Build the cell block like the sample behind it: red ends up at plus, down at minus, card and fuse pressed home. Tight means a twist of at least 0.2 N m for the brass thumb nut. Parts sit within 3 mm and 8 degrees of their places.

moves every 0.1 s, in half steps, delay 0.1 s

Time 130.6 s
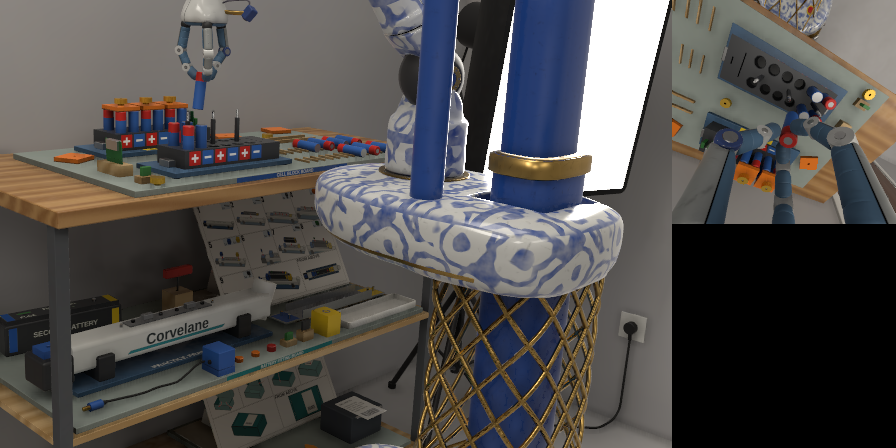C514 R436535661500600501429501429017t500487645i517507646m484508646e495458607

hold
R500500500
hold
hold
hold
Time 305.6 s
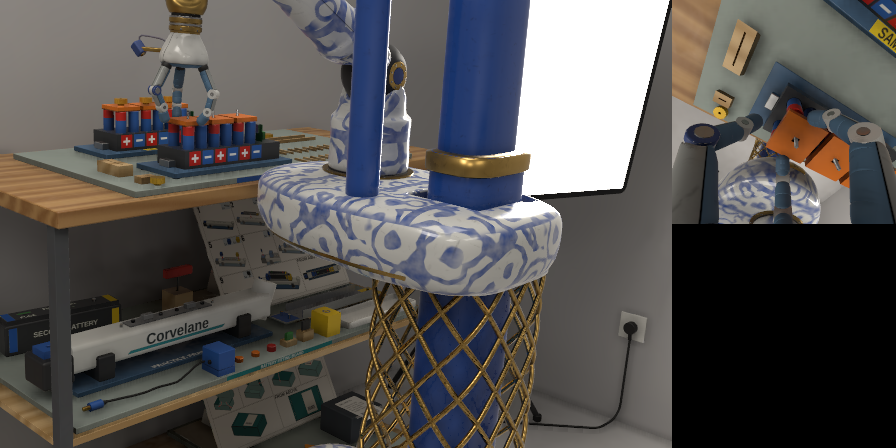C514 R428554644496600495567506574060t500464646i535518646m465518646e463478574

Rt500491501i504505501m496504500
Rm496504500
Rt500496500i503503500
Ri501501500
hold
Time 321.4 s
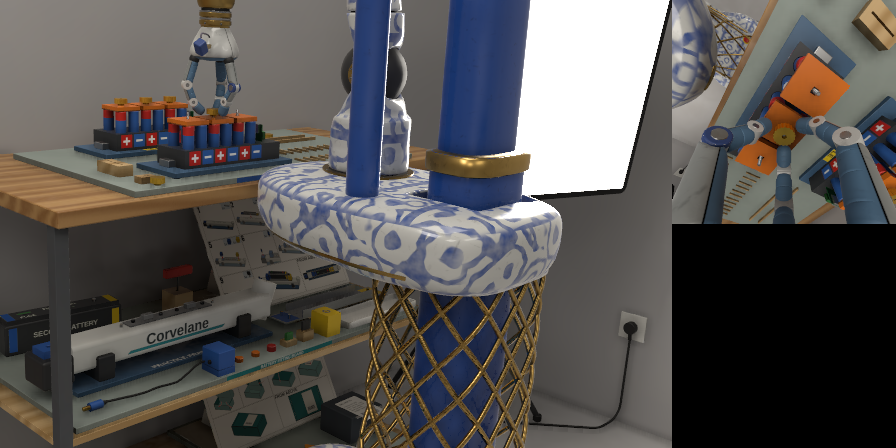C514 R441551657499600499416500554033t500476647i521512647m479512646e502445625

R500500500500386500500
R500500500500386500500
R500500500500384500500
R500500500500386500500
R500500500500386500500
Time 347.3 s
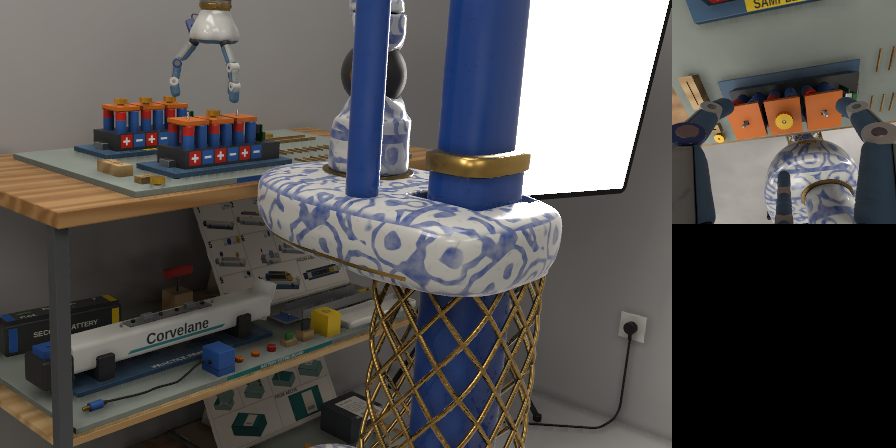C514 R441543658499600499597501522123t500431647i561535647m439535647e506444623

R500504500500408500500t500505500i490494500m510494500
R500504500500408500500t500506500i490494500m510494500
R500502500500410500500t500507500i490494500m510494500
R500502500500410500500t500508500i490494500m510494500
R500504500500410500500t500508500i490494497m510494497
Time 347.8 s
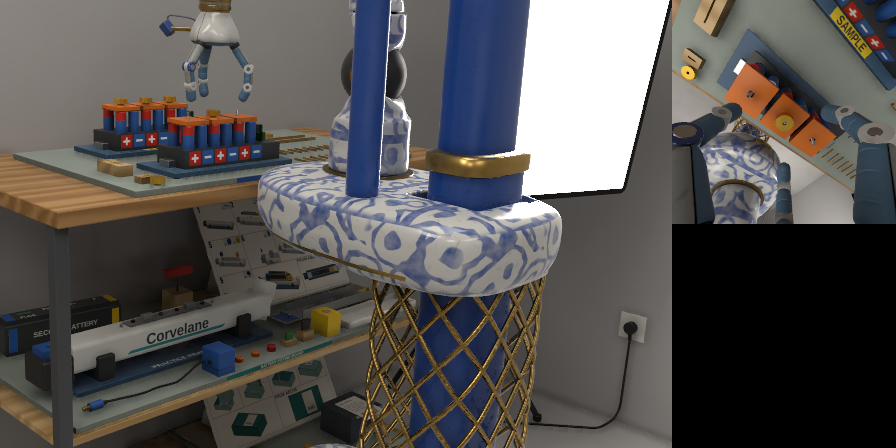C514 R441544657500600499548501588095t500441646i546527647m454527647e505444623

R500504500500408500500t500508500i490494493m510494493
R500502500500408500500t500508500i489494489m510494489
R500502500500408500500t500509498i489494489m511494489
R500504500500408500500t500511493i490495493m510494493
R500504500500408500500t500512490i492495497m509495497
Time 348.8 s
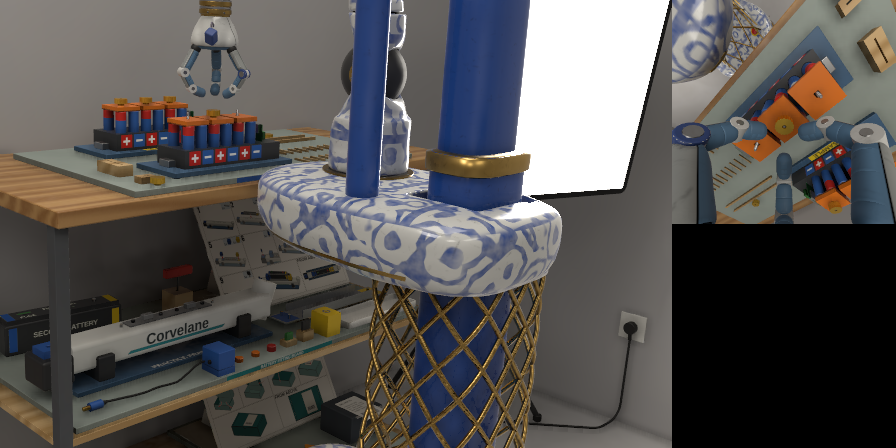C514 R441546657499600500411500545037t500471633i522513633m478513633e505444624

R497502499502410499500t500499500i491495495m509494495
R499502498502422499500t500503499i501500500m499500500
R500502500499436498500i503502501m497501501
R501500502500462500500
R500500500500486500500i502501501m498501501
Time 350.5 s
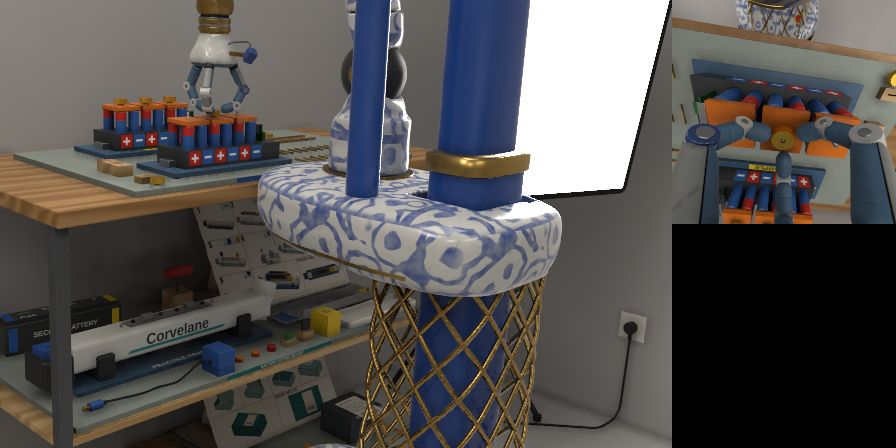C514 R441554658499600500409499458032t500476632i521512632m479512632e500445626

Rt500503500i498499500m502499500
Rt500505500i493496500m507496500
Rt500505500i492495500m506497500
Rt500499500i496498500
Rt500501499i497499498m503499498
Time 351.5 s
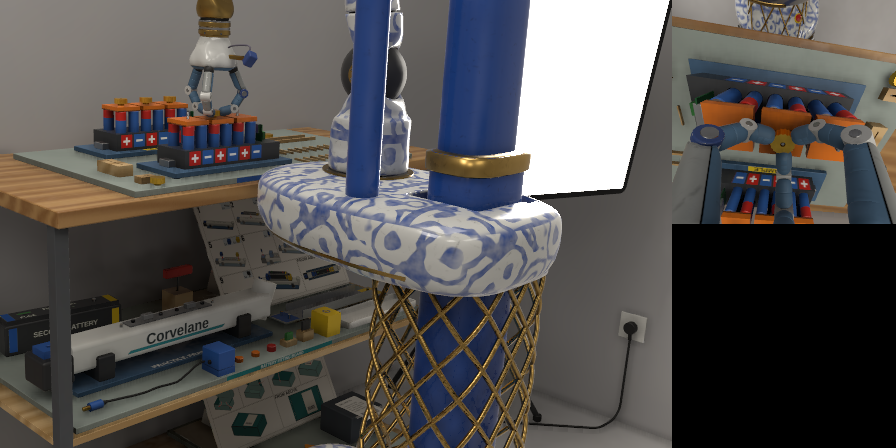C514 R441555658499600500409499458020t500481632i515509632m485509632e500445626

R500498500500542500500
R500498500500550500500
R500498500500552500500
R502498499500554500500m515487487
R501498497501554502500
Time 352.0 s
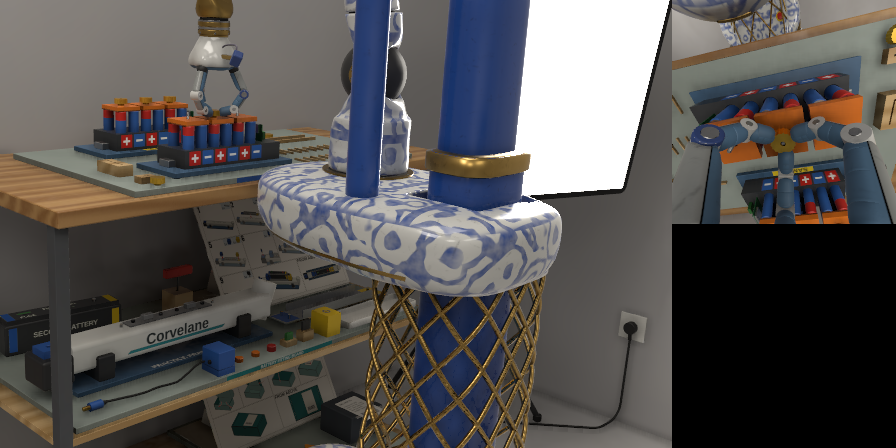C514 R441555658500600500400500496020t500481632i517507632m487510632e500445626

R501500497501554502500i480494485
R499500498500554500500
R499498498500554500500m513484486
R500498500498554501500i479496486m513482486
R502500499498554501500
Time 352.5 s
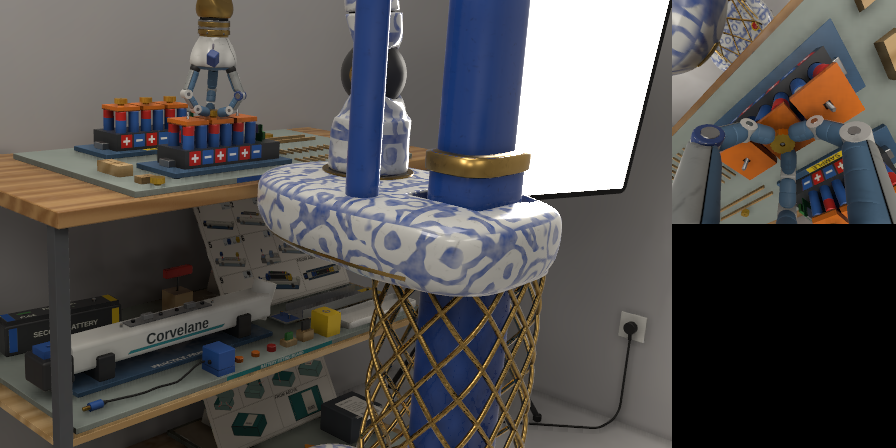C514 R441555658499600501410499544021t500481632i517504632m488513632e500445626

R501500497500550500500i478498486m512481486
R501498497500532500500
Ri478500486m511479486
hold
Rt500513491i478501486m511477485
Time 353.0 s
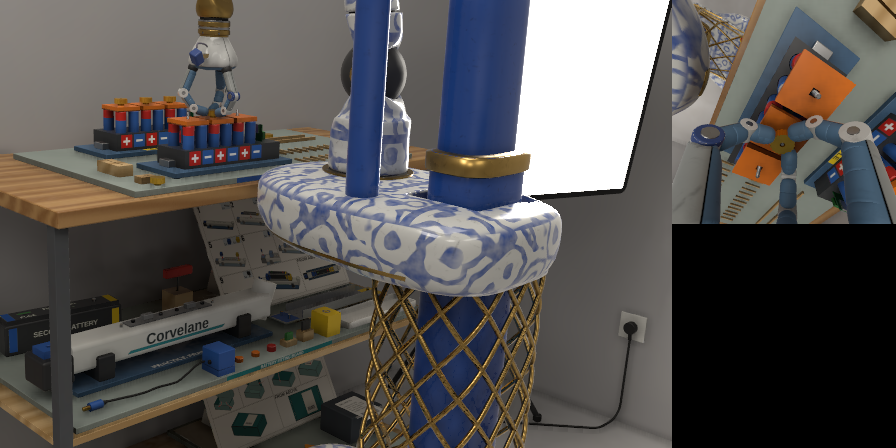C514 R441555658499600501426499567021t500481632i517504632m488514632e500445626

Rt500510493i483497489m511483488
R502500499t500503498i494500497m504494497
Rt500499500i501499500m500501500
Rt500499500i502500500m499501500
Rt500498500i502500500m498501500
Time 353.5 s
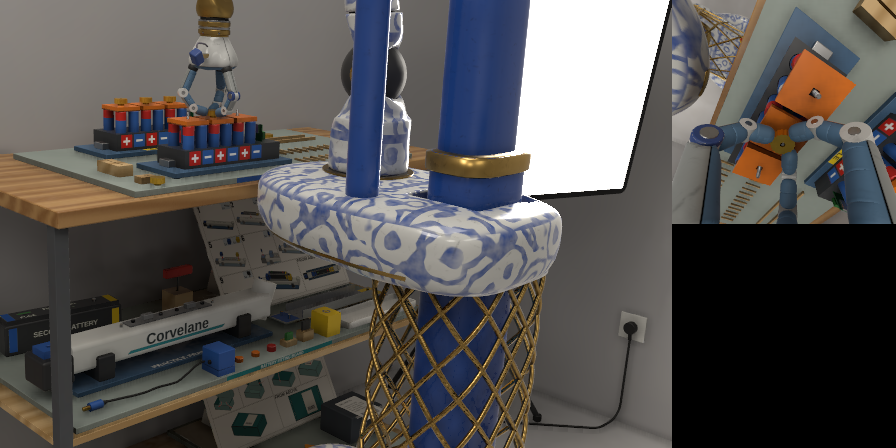C514 R441555658499600500426499567023t500480632i517505632m487515632e500445626

R500500500t500497500i502501500m497500500
Rt500496500i504502500m496501500
Rt500498500
Ri502503500m497499500
Ri500504500m497498500
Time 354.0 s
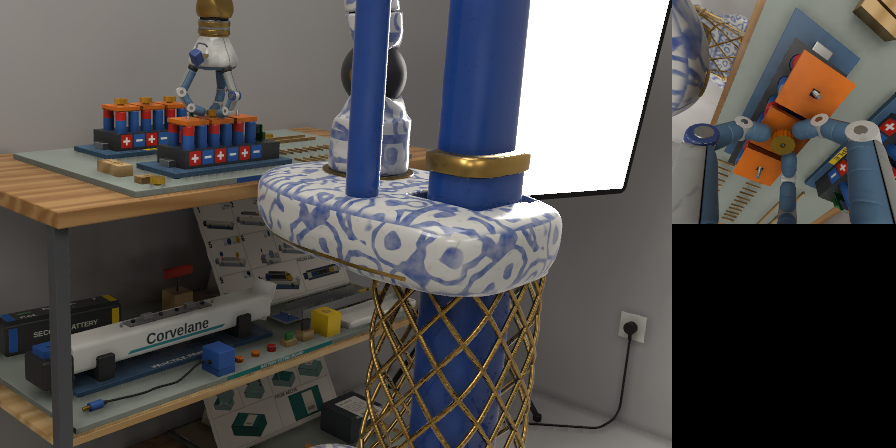C514 R441555658499600500426499567031t500476632i522507632m483516632e500445626

R500494500i499504500m497497500
R500470500
R502446499i500502500
R502442499m499499500
R500452500
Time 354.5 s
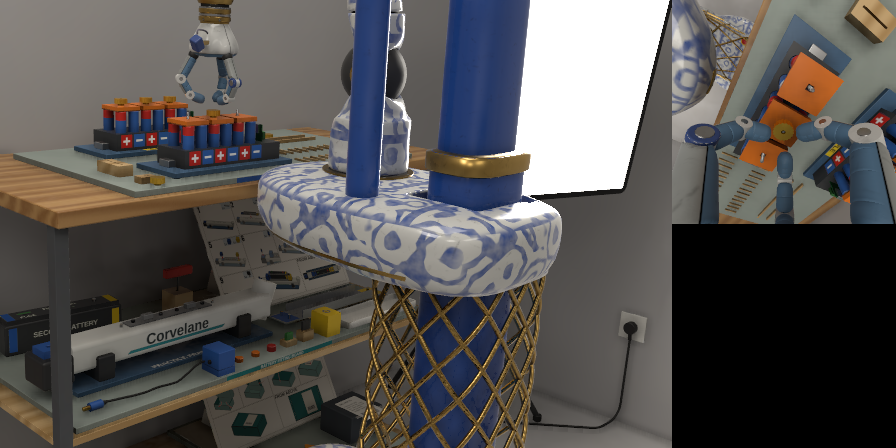C514 R441549657499600500426499567032t500476632i521511632m480513632e503445624

R499472503
R501490502
R500498500
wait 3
Rt500498502i502501502m498501502
Rt500486511i512508511m487507511
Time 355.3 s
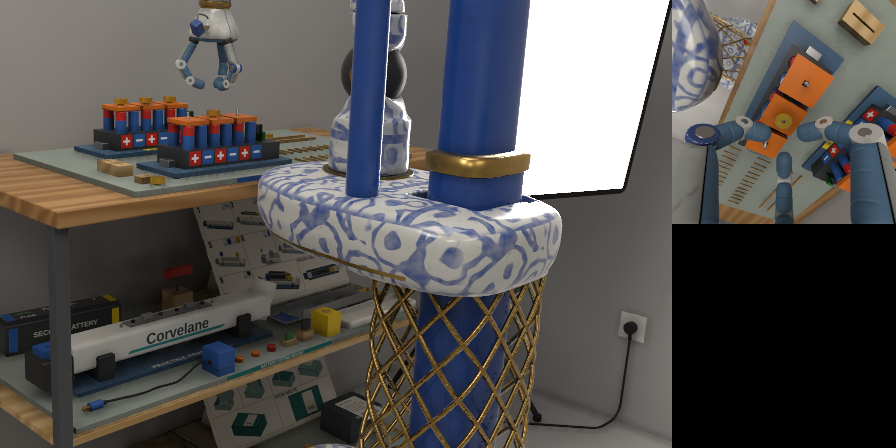C514 R441542658499600500426499567032t500476632i521512632m479512632e506444623

Rt500466516i530518516m469518516
Rt500451511i540524512m459523512
Rt500460503i536521503m464520503
Rt500476498i522513498m478513498
hold
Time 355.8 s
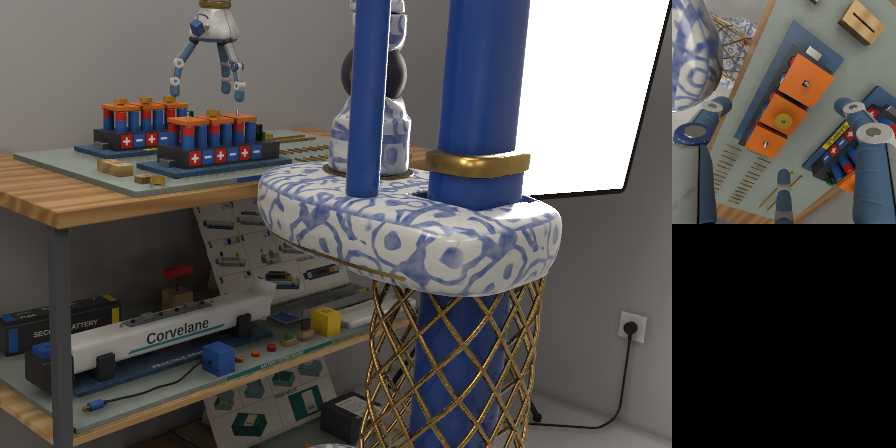C514 R441542658499600500426499567135t500424648i565538648m435537649e506444623

hold
hold
R491502471500496500500t500508500i496497500m505497500
R481506441500490500500t500513500i491494500m510494500
R471508413500484500500i491494499m509495499
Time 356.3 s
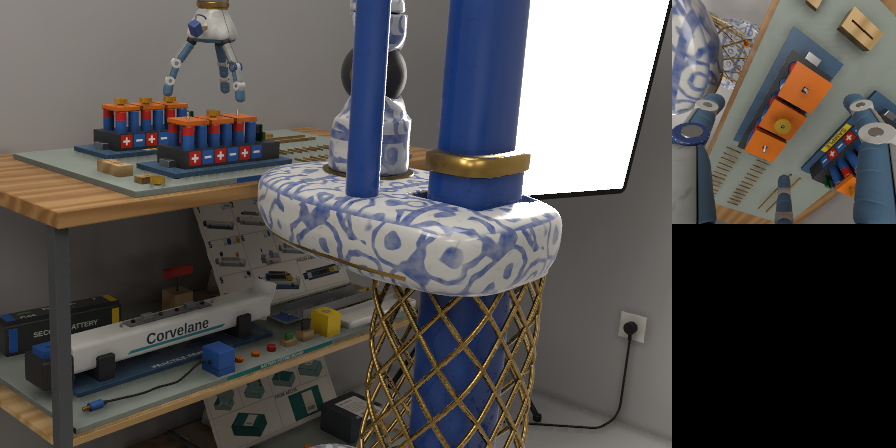C514 R440543656499600500425499566142t500420647i569540647m430540647e506444623

R468510395500480500500t500508499i491495499m508495499
R465510385500478500500t500505499i491495499m509495499
R464512383500480500500t500505500i490494500m510494500
R463522386498480501500t500505500i489494500m510494500
R465538394498480501500t500507500i489494500m511494500
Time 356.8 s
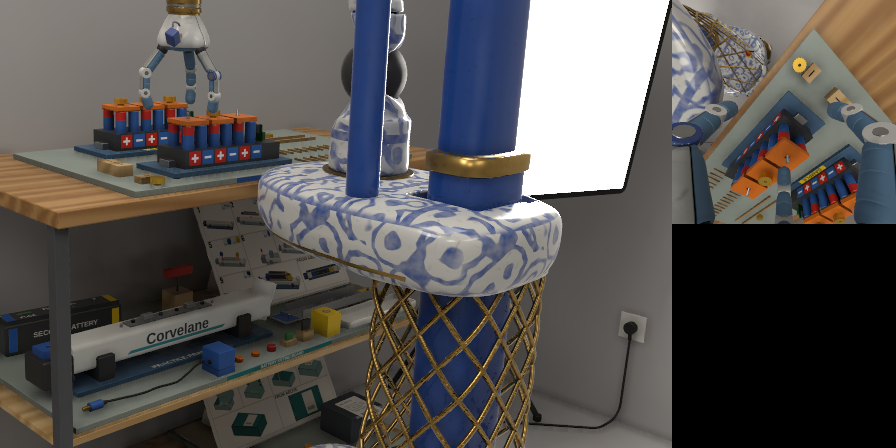C514 R431546625500600501414499551107t500436647i552530646m448530647e503444620

R474566420498486501500t500508500i489494500m510494500
R483586449498490501500t500508500i489494500m510494500
R492580475t500508500i489494500m510494500
R499556490t500508500i490494500m510494500
R502528499t500508500i490494500m510494500
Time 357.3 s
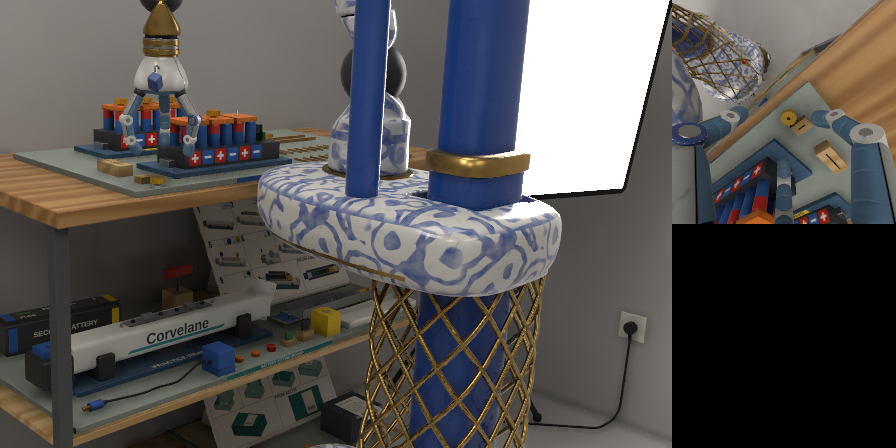C514 R426562609500600501409500542078t500447647i537522646m461522647e488448619

R501510502t500511500i490494500m510494500
Rt500512500i496498500m509495500
Rt500512500i496498500m504497500
Rt500512500m503498500
Rt500502499i496498499m504498499
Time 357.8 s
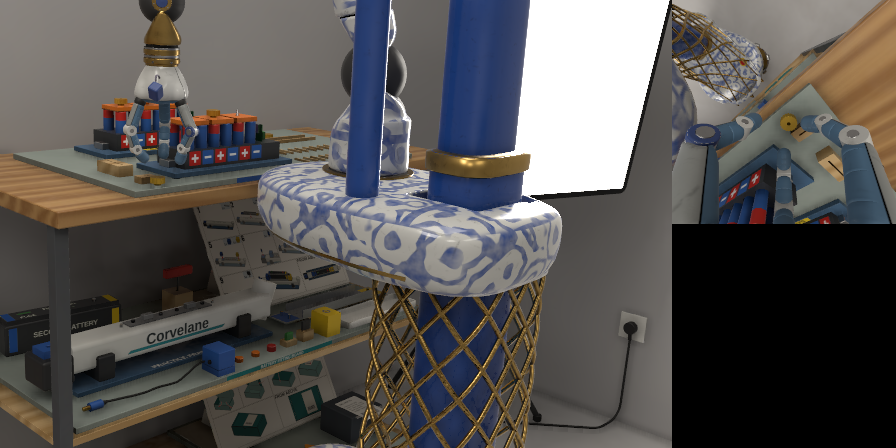C514 R426566609500600500410500543047t500465647i526515646m475514647e486449619

Rt500504498i491495497m509495497
Rt500504500i500499500m501500500
Rt500504500i499499500m501499500
Rt500499501i504502501m496502501
Rt500499501i501501501m498501501
Rt500501501i502501501m497502501
Rt500502500
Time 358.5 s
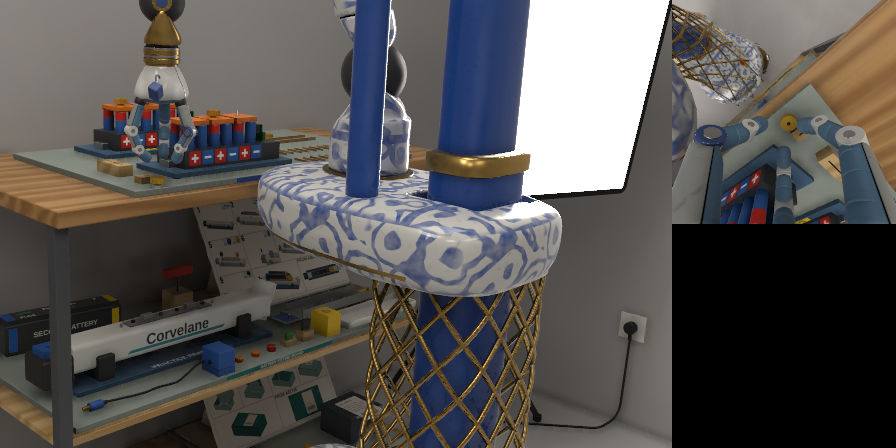C514 R426566609500600500410500543039t500471647i523513646m477513646e486449619

Rm499501500
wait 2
R503518501
R503538503
R501542502
R501534502
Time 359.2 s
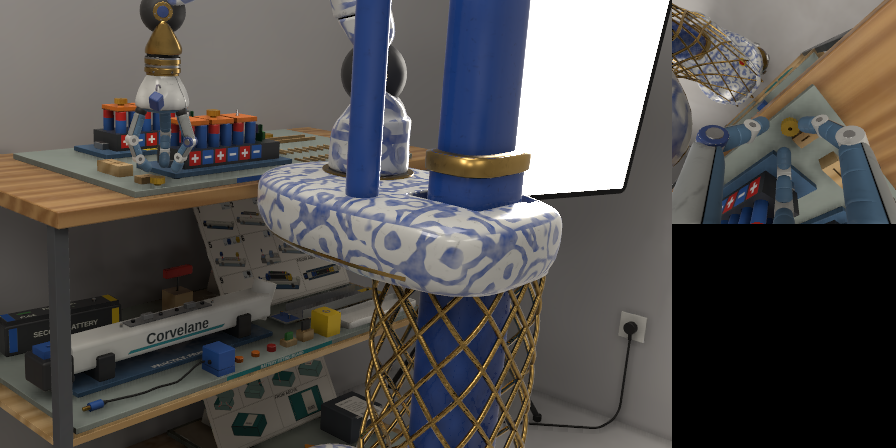C514 R426571610500600500410500543039t500472646i523513646m476514647e483450619

R503522501
R500514500498500501500t500502500i498499500m502499500
R500508500t500508500i493496500m507496500
R500504500t500502500i498499500m502499500
Rt500504499i494497498m506496498
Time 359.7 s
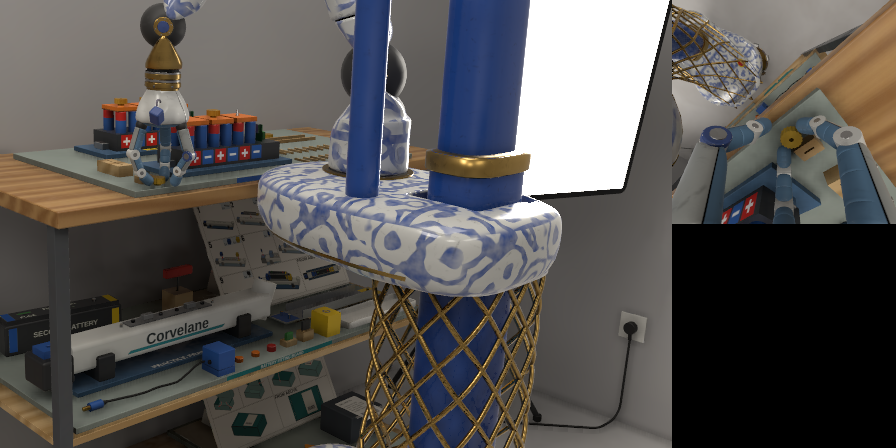C514 R426576610500600500410500543031t500477647i520511647m479512647e479451620

Rt500504500i499500500m501500500
Ri500501500m500500501
Rt500504500i501501500m500501500
Rt500500499i497498499m504498499
Rt500502498i493496497m507496497
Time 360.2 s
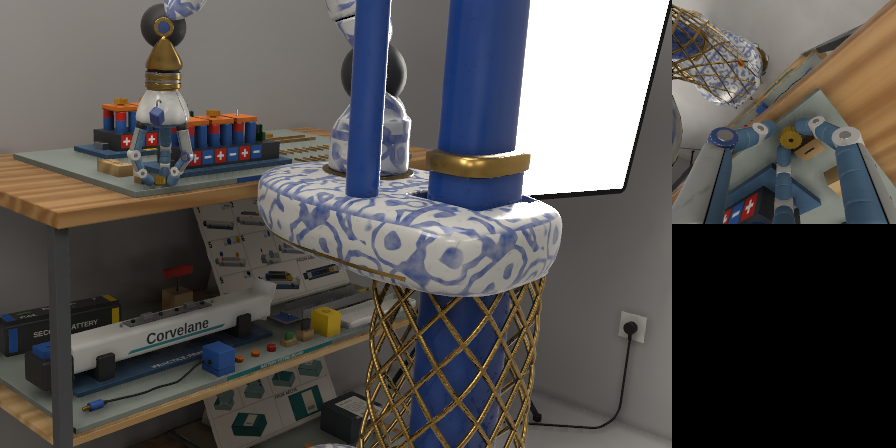C514 R426576610500600500410500543027t500482646i520512646m480511647e479451620

hold
Rt500502500i493497498m507497498
Rm506498498
Rt500501500
hold
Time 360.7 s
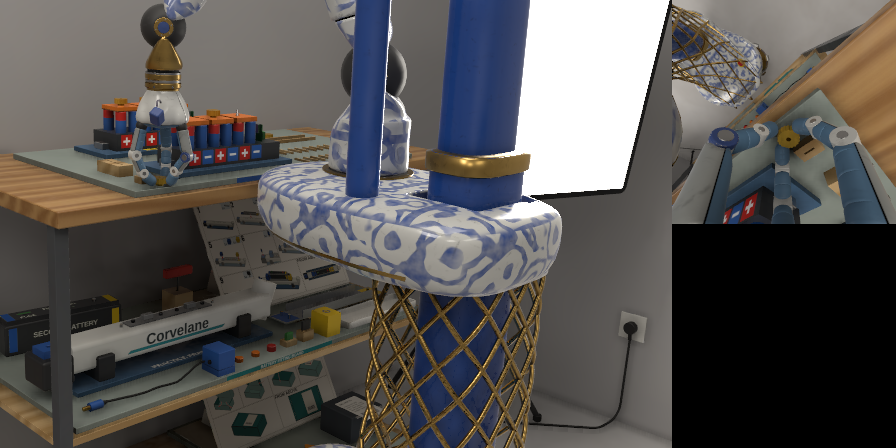C514 R426576610500600500410500543022t500484645i519508646m481508646e479452620

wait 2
R500476500
R500452500500498500500
R501428504500490500500
R501420510500478500500
R502432520502460499500
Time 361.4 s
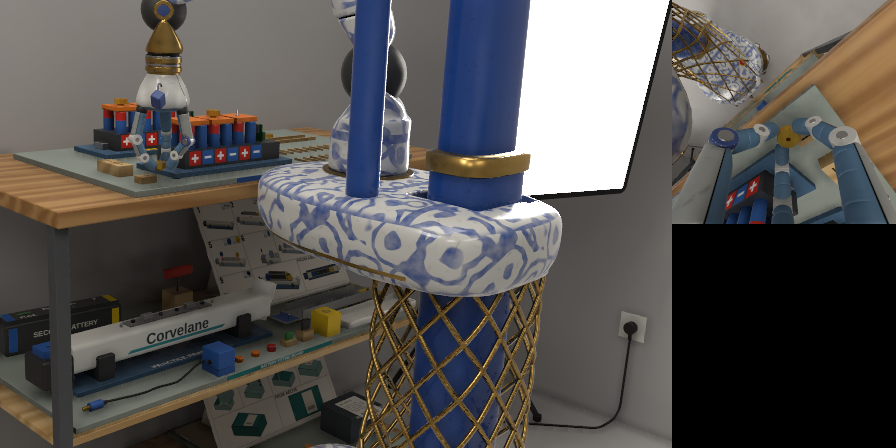C514 R426569610499600500409500541022t500484645i518508646m481508646e486449620

R502454527501442497500
R501474529499434498500
R499482530499434498500
R501486529500434500500
R501486529500432500500
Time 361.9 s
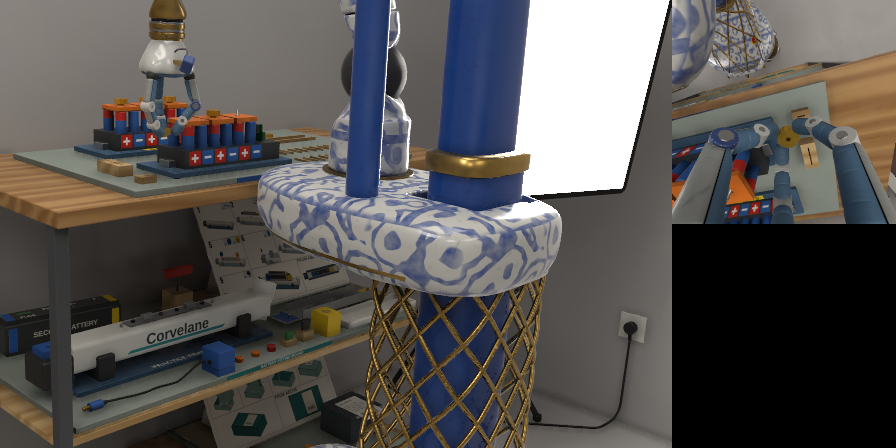C514 R427556616500600499400500497022t500484645i518508646m481508646e494446621

R502486531502432499500
R502486531502432499500
R501486529500432500500
R501486529500432500500
R504486530502432499500
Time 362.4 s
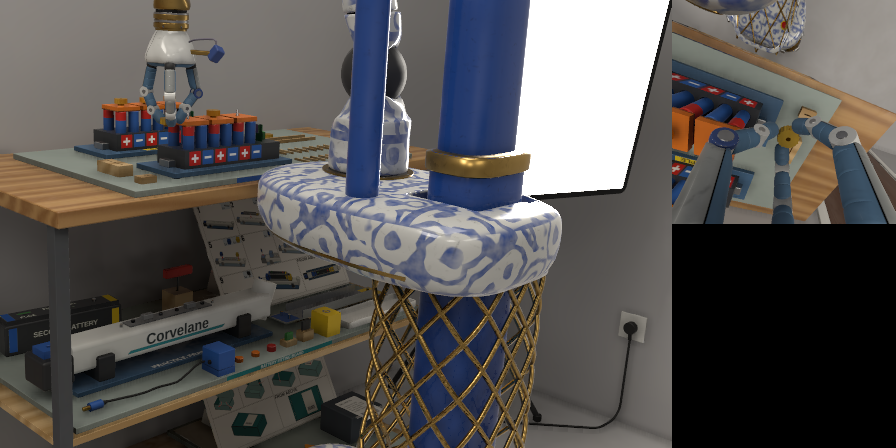C514 R427552624500600500421500439022t500484645i518508646m481508646e496446622

R504486530502434499500
R501486529500434500500
R501486529500432500500
R501486529502432499500
R503486528502432499500
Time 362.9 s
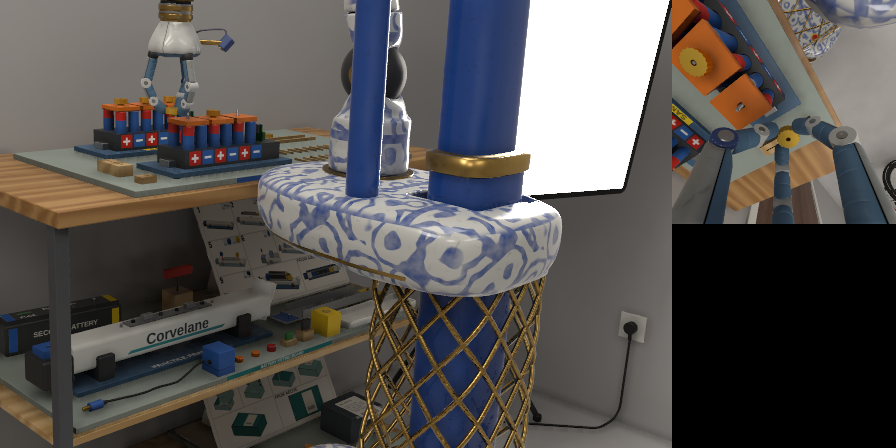C514 R427548633499600499477499403022t500484645i518508646m481508646e498445623

R502486531500432500500
R502486531499434498500
R501486529499434498500
R501486529500432500500
R503486528500432500500
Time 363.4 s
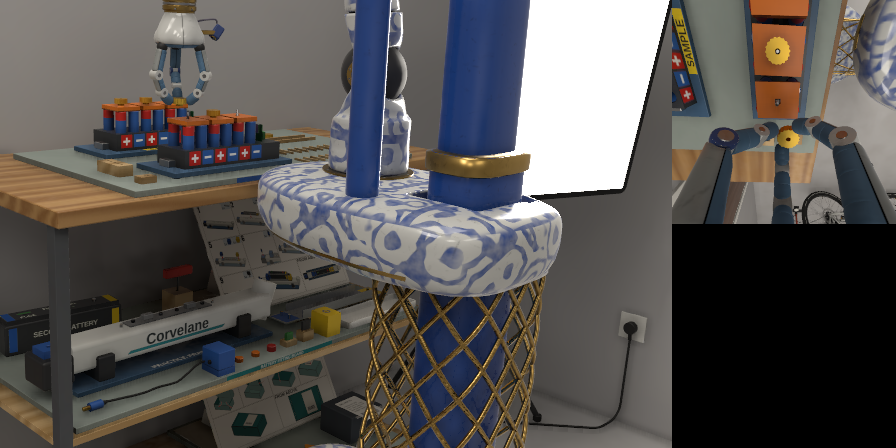C514 R428544641500600499538499408022t500484645i518508646m481508646e499445625

R503486528502434499500
R500488527502440499500
R501490523500452500500
R502494512500472500500
hold
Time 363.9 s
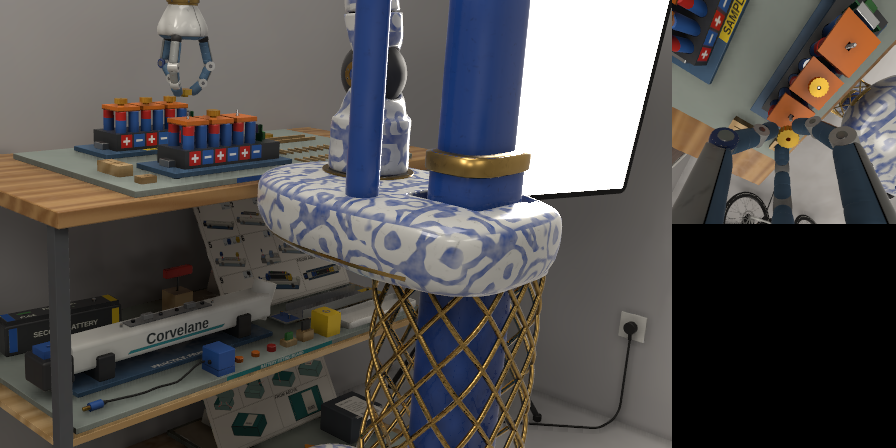C514 R428541648500600500582500442022t500484645i518508646m481508646e499445626

R500500500500498500500
R500500500
hold
hold
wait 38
R502512499503500501500
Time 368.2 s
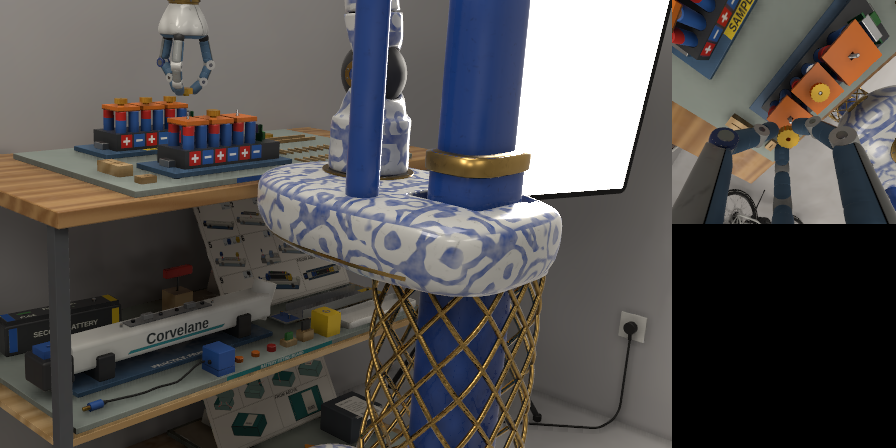C514 R428541648500600500584500446022t500484645i518508646m481508646e499445626

R504524501
R506528500503500501500
R506524500503500501500
R505518496
R501510496
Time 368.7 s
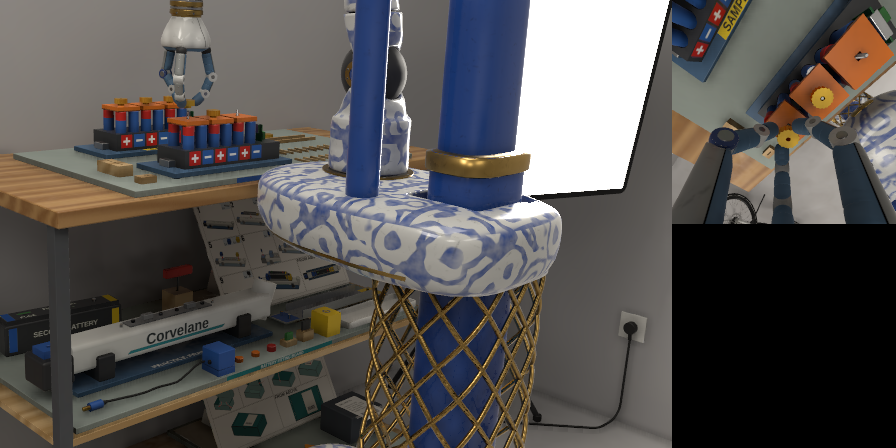C514 R429547648499600502584502446022t500484645i518508646m481508646e499446626

R501506496
R501506496
R499512498
R499516503
hold
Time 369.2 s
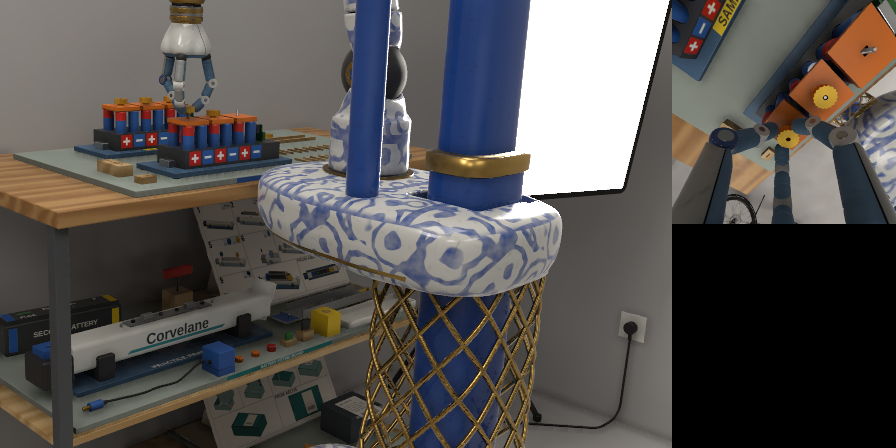C514 R429549647499600502584502446022t500484645i518508646m481508646e498446627

R501502502
hold
hold
hold
hold
hold
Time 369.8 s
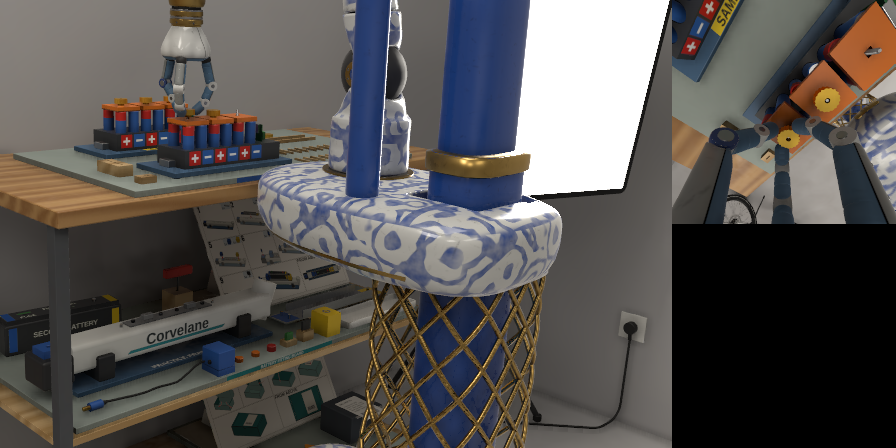C514 R429551648499600502584502446022t500484645i518509646m481508646e497446627

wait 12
Rt500499500i495499498m506500498
Rt500495501i499501499m502502499
Rt500491502i503504500m498504500
Rt500491501i504504500m497504500
Rt500495501i503504501
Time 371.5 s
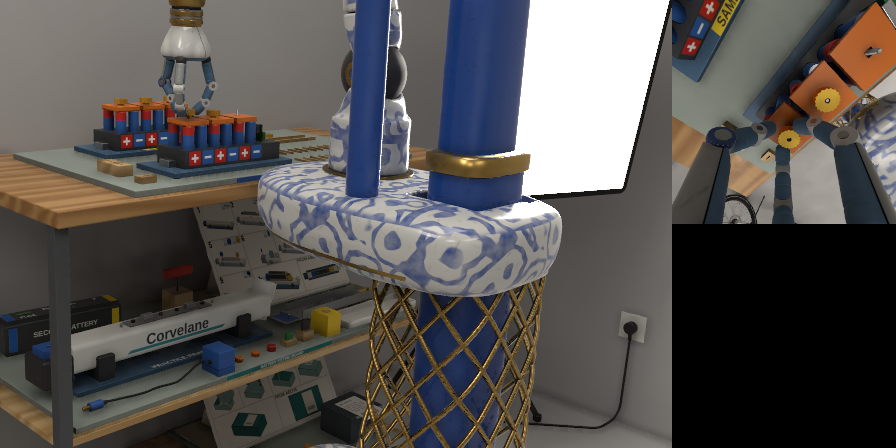C514 R429551648499600502584502446027t500479646i520510646m480510646e497446627

Rm498502500
R503500497i501501500
R508498493497500499500
R508498493496500499500
R505500496
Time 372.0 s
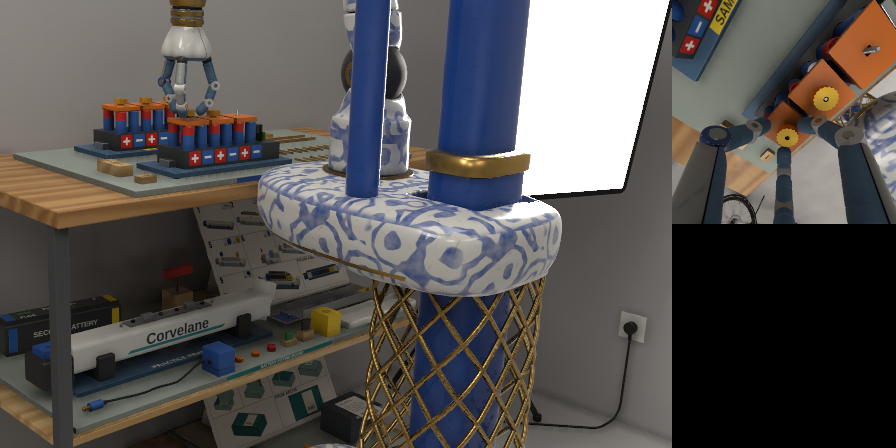C514 R430550647499600501584501446036t500474647i523513646m477513646e498446627

hold
hold
Rt500503500i498499500m502499500
Rt500505500i493496500m507496500
Rt500505500i491495500m509495500
Rt500505500i496497500m504498500
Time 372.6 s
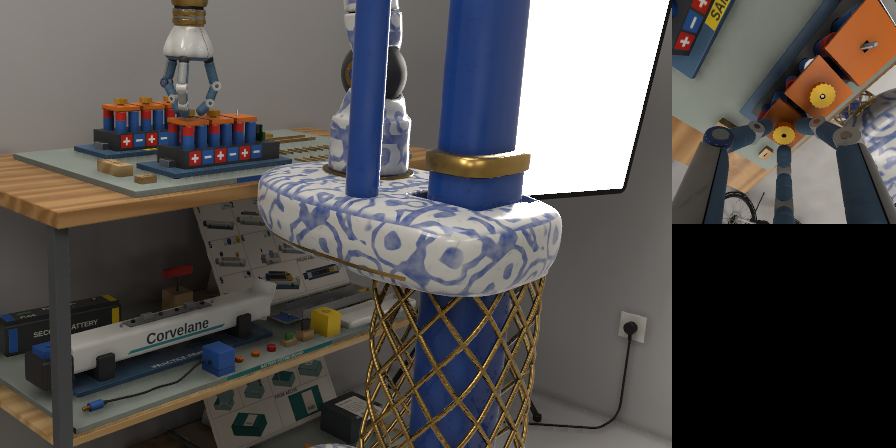C514 R431550646499600500584501446031t500477647i521512646m479512646e498446627

Rt500505500m504498500
Rt500503499i496497498m503498498
Rt500505497i491495496m508495496
Rt500506496i490494495m508495495
Rt500506497i491495496
R500498500m507496496
hold
Rm507496497
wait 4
R500496500
hold
hold
R500498500500546500500
R500498500500594500500
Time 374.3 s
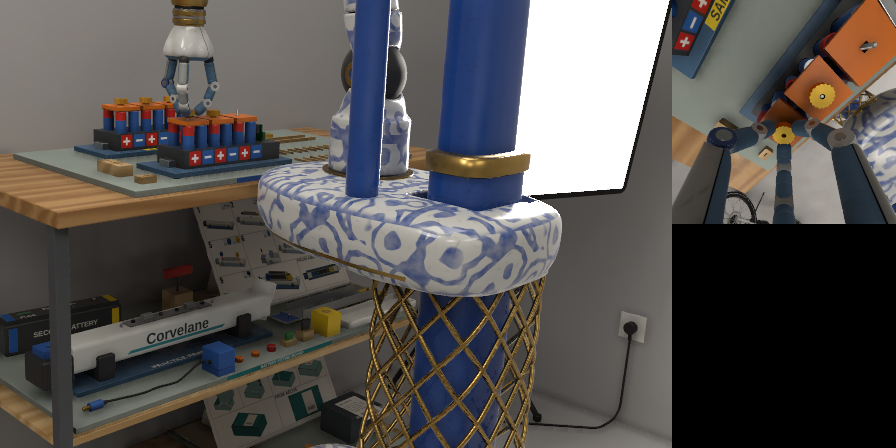C514 R431550647499600500584500446022t500481646i516510646m484509646e498446627

R500500500500614500500m508496496
R499500498500614500500t500507497i490495495m510495495
R500498500500614500500t500508496i489494494m511495494
R500498500500616500500t500509496m511494495
R498500501500616500500
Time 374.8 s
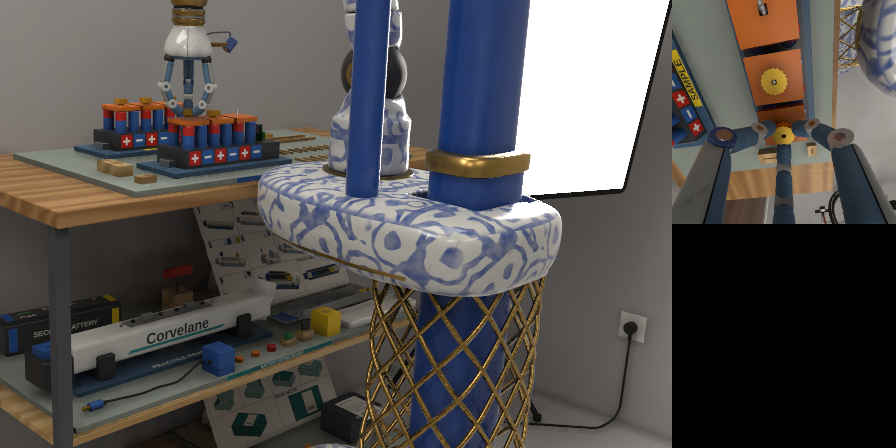C514 R431550646500600500504500400021t500481646i515510646m484509646e498446626

R498500501500616500500
R500500500501614502500
R500500500501614502500
R500500500500614500500
R500500500500616500500
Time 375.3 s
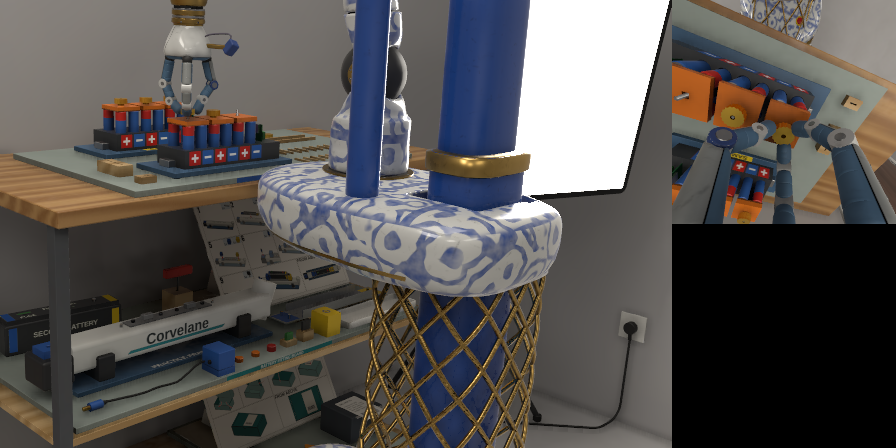C514 R430550647500600500415500448021t500481646i515510646m484509646e498446626

R500498500501616502500
R500498500501614502500
R500500500500614500500
R501500502498614501500
R500500500501614502500
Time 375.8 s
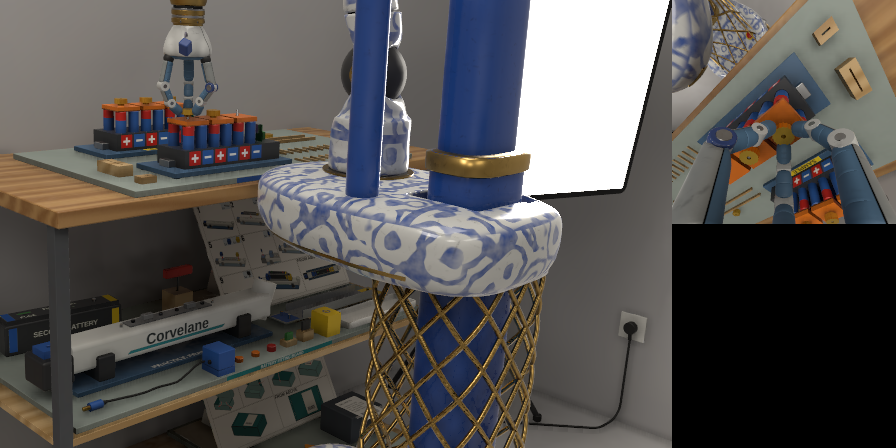C514 R430550647500600500413500549021t500481646i515510646m484509646e497446625

R502500499501616502500
R500500500500614500500
R500498500500614500500i490493495m512494494
R500498500500614500500
R502500499501614502500
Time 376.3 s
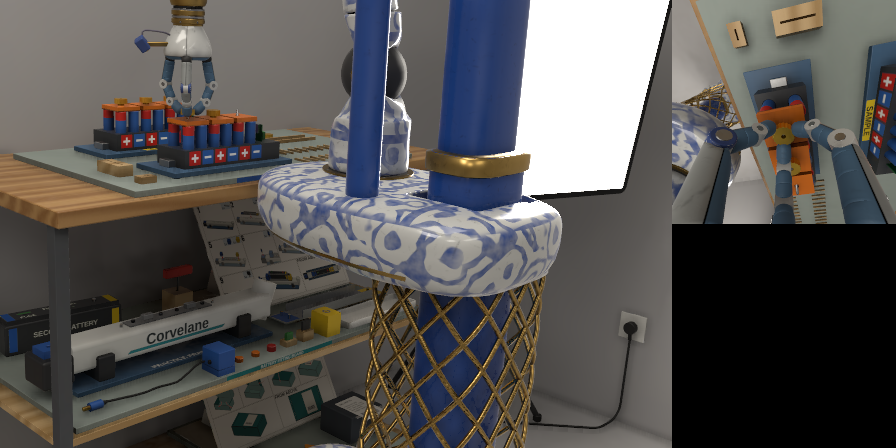C514 R431550647500600500501500600021t500481646i515510646m484509646e497446625

R500500500501614502500
R500500500500616500500
R500498500500616500500
R500498500500614500500
R501500497501614502500
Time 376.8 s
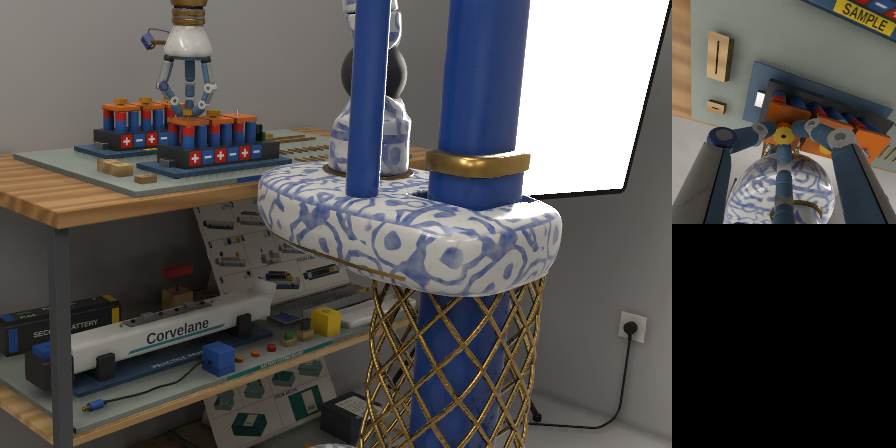C514 R431550647500600500588500548021t500481646i515510646m484509646e497446624

R499500498501608502500
R500500500500568500500
R500500500500526500500
hold
hold
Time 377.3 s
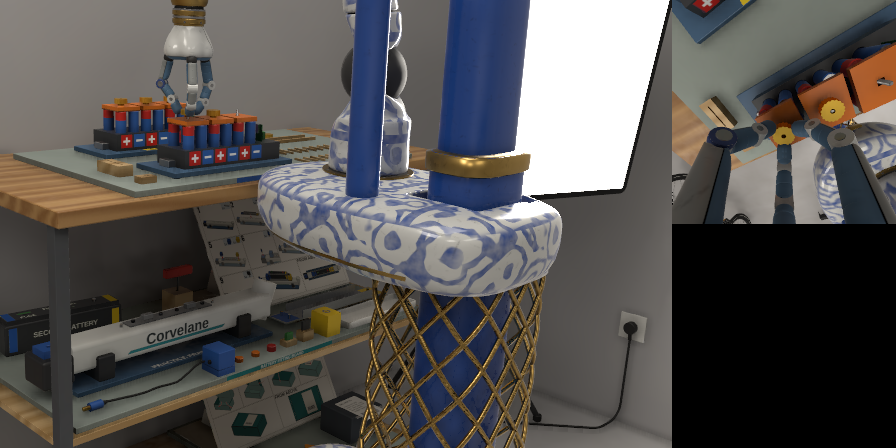C514 R431550647500600500598500478021t500481646i516510646m485509646e497446624

R500498500499452498500t500506498i492495496m509495496
R499498503499404498500t500502499i497498499m503498499
R499500503500386500500t500499500i501500500m499500500
R500500500500384500500t500499500i501501500m499501500
R500498500500384500500t500498500i502501500m499501500
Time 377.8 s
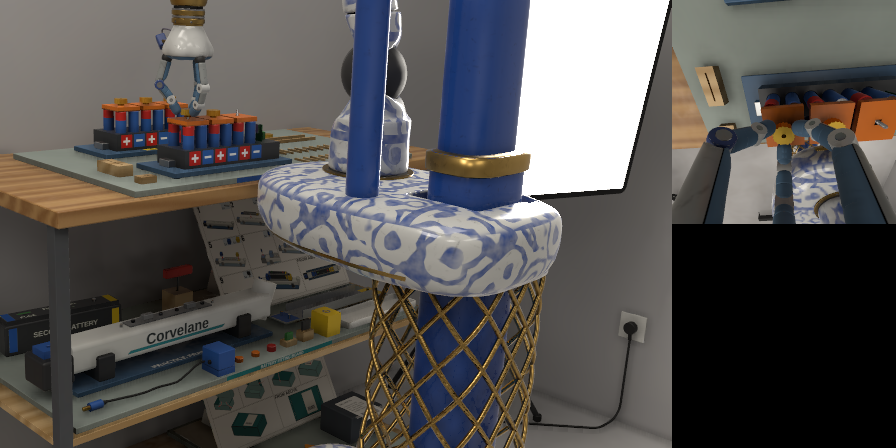C514 R431550647500600500598500522022t500480646i516510646m484510646e497446624

R500498500500386500500t500498500i502501500m499501500
R500500500500384500500t500498500m498501500
R500500500500384500500
R500500500499384498500t500499500i502501500m498501500
R500500500499384498500t500499500
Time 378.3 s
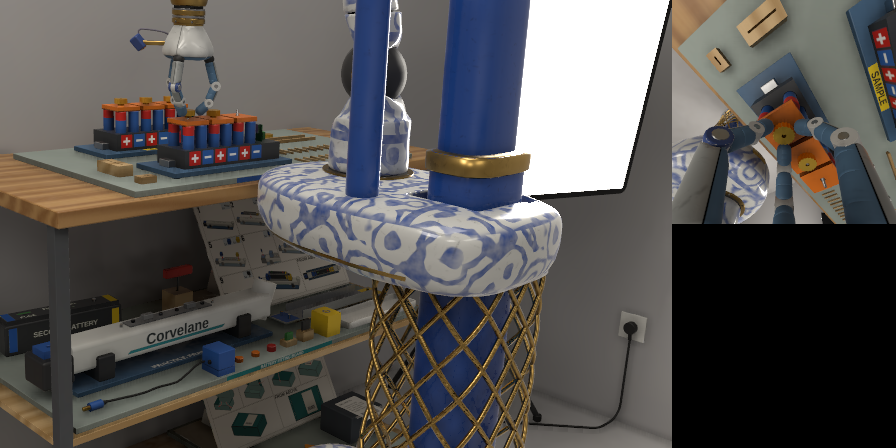C514 R431550647500600500517500598028t500477646i519511647m481511647e497446625

R500500500500384500500t500499500i502501500
R501500502500386500500t500499500m499501500
R500500500499386498500i501500500
R500500500499384498500
R500500500500384500500
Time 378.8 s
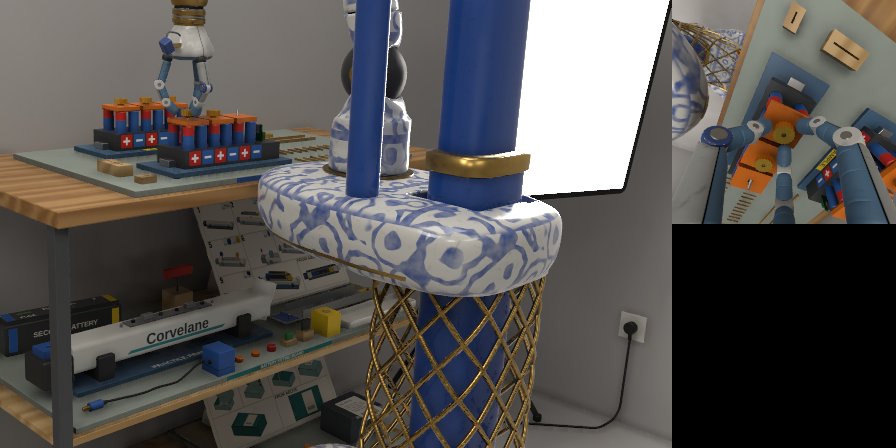C514 R431550647500600500423500563032t500476646i521513647m479512647e497446625

R502498499500384500500
R500500500499384498500
R500500500499384498500
R500500500500384500500
R500498500500384500500
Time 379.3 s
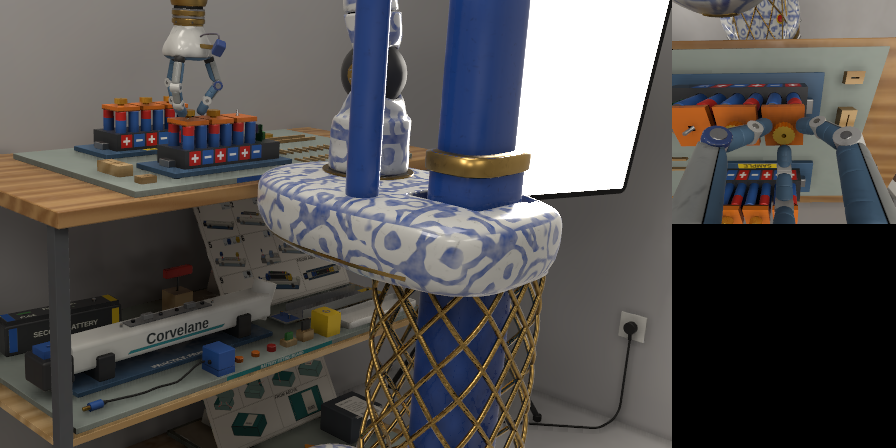C514 R431550647500600500404500473033t500476646i521512647m479513647e498446626

R500500500499386498500e496500495
R500500500499384498500
R500500500500384500500
R501498502500384500500
R500500500500384500500
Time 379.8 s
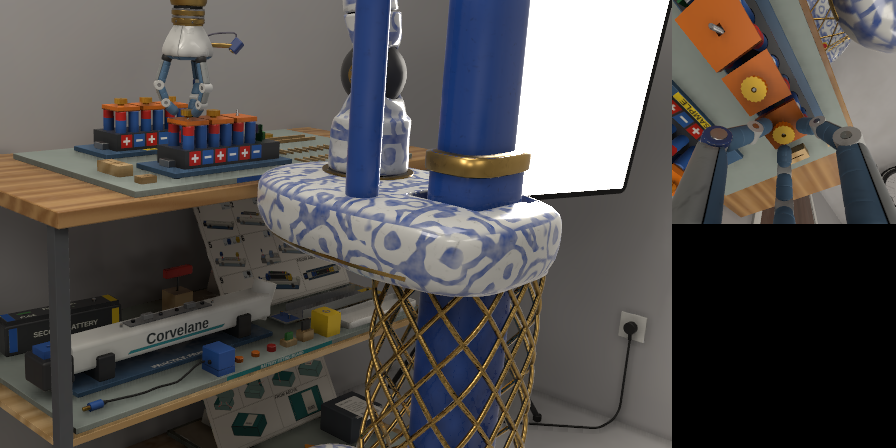C514 R431550647500600500488500401033t500476646i521512647m479513647e497446626

R500500500500384500500t500502500i498498500m502498500
R500500500500384500500t500504500i496497500m504497500
R500500500500392500500t500504500i496498500m504497500
R500500500500432500500t500504500i495498500m504497500
R500498500500482500500t500504500i496498500m504498500
